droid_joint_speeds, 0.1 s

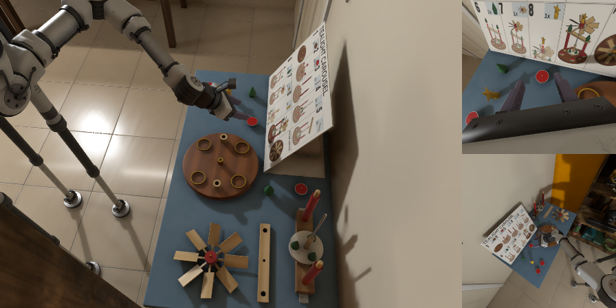R joints -84 96 111 114 -35 -59 88, 746 316 93, 57 44 -69, 61 -79 0, 57. Torso joints 678. Base. Camera 909 -384 940, -15 52 -84, 96 27 0

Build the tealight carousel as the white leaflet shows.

[-0.01, -0.15, 0.13, -0.20, 0.31, 0.38, 0.10, 0.48, 0.000, 0.000, 0.000, 0.00]
